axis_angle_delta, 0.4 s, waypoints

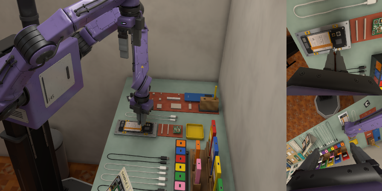R 419 60 493, 0 0 -100, 0 100 0, 94. L 410 175 76, 0 0 -100, 99 -12 0, 7. Base. Camera 837 -819 955, -32 76 -56, 92 39 0

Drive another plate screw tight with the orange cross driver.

right position: 0.0 -0.1 0.0
left position: 0.0 0.1 0.1; rotation: 0.00 0.00 1.00 59.0; gripper: 0.0
base: 0.0 0.0 0.0
